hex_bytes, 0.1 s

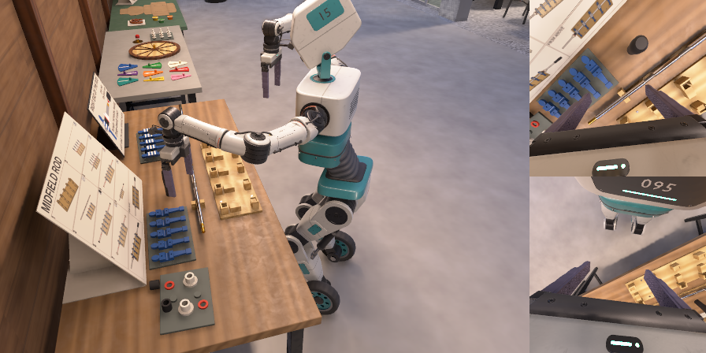R 19 729 1664, 0 100 0, -37 0 -93, 128. L -317 871 1176, 0 100 0, 29 0 96, 128. Base. Camera 994, -1 59 81, 100 2 0

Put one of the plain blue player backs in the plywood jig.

80080080080080080000085B79F82E7FA7F8721500800800800
